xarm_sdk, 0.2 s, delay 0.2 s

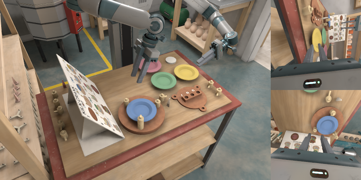R 692 -289 1024, 3 -35 -94, 100 5 1, 44. L 612 191 886, 3 -91 -40, 1 -40 91, 21. Base. Camera 1323 -612 1640, -64 32 -70, 45 89 -1
right.set_servo_cartesian([691.9, -289.0, 1023.7, 179.1, 20.7, 92.6])
right.set_gripper_position(294)
left.set_servo_cartesian([611.6, 190.6, 886.0, 113.9, -0.2, 2.0])
left.set_gripper_position(137)
base.move(0.0, 0.0, 0.0)

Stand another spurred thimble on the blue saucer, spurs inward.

right.set_servo_cartesian([590.4, -318.2, 1039.6, 179.9, 14.3, 76.3])
left.set_servo_cartesian([611.6, 190.7, 886.1, 114.0, -0.3, 2.1])
base.move(0.1, 0.0, 0.0)
